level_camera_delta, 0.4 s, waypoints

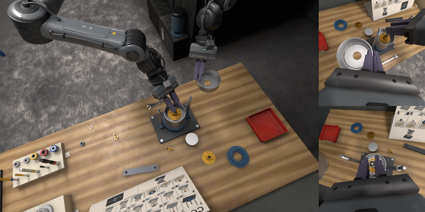R 18 621 284, 42 76 -49, -75 0 -66, 20. L 113 584 395, -15 76 -63, -97 0 23, 5. Base. Camera 821, -6 90 42, 100 7 0

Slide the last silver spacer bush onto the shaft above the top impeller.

R500530500500500500480 L500499500500500500495 B500500500
